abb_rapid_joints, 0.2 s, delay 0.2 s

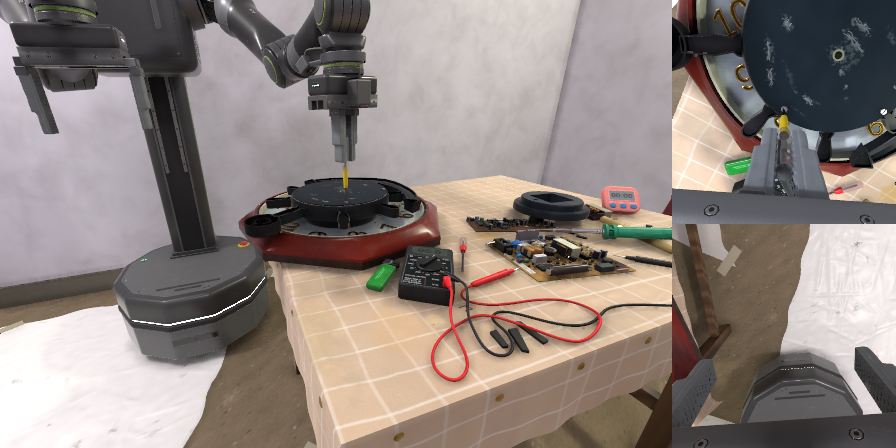R joints 55 -18 62 -6 -115 24, 599 26 782, 0 0 -100, 0 -100 0, 110. L joints 49 26 49 22 -100 19, 657 386 717, 0 0 -100, -40 92 0, 10. Torso joints 576. Camera 1150 207 795, -89 28 -36, 32 95 -3
T_ROB_R: MoveAbsJ [55.1,-18.4,62.3,-5.9,-114.9,23.9], vmax, fine, tool0;
T_ROB_R: g_MoveTo 110.0;
T_ROB_L: MoveAbsJ [48.9,25.6,49.5,21.9,-100.1,18.5], vmax, fine, tool0;
T_ROB_L: g_MoveTo 10.5;
Set_torso [576.0];

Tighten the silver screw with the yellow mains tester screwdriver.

T_ROB_R: MoveAbsJ [55.1,-18.4,62.2,-5.8,-114.9,24.0], vmax, fine, tool0;
T_ROB_L: MoveAbsJ [49.3,25.4,48.6,21.6,-99.8,13.6], vmax, fine, tool0;
T_ROB_L: g_MoveTo 1.3;
